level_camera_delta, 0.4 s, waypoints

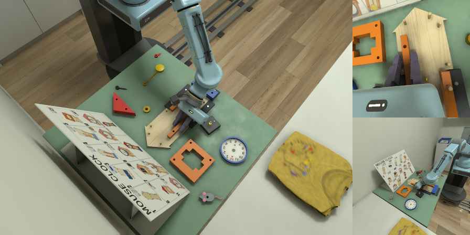R 14 820 401, -52 63 -57, -74 0 67, 21. Base. Camera 1610, 1 89 46, 100 -1 0

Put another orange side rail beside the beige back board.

R501503500500500500500 B500500500
